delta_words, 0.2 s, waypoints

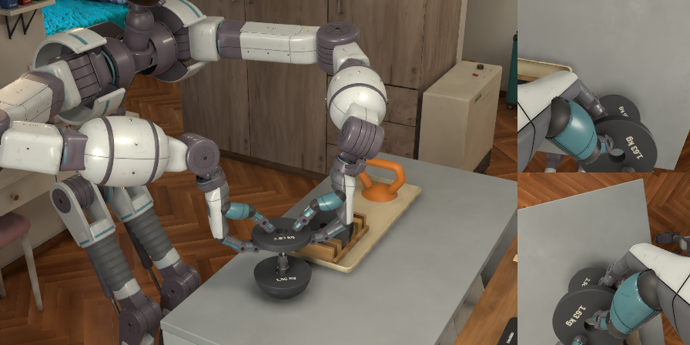R -18 845 1379, 86 49 16, -48 87 -9, 21, tips 21 38 153, 34 79 155, 9 80 155. L 75 849 1397, -86 48 -16, -47 -88 -9, 12, tips 20 -43 152, 29 -76 154, 5 -77 156. Base. Camera 1004, -1 45 89, 100 3 0

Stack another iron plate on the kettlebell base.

R left 2 up 3 away 1 tipaway 0 close 15t500501500i499492497m500492496 L right 2 up 1 away 1 tipright 1 close 12t507472489i500521492m501516492 B500500500
